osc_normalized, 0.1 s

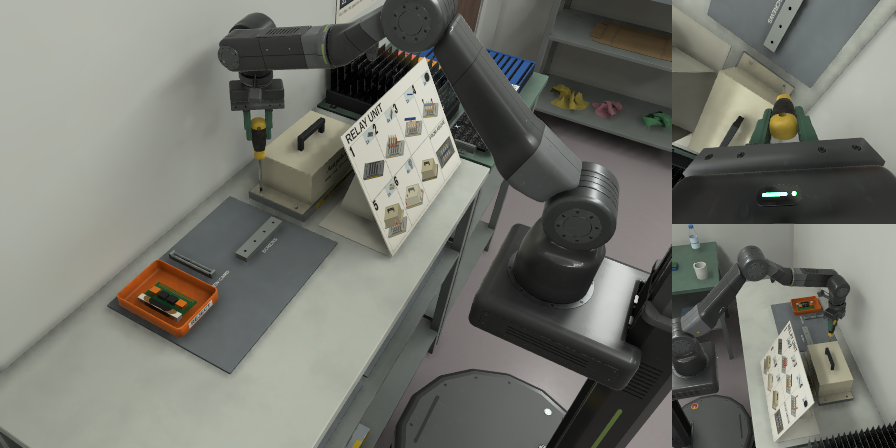R 732 20 194, 0 0 -100, 77 63 0, 31. Base. Camera 74 901 934, 34 -66 -68, -87 -50 5

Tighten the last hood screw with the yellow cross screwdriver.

[0.000, 0.000, 0.000, -0.007, 0.000, -0.314, 0.61, 0.000, 0.000, 0.000]
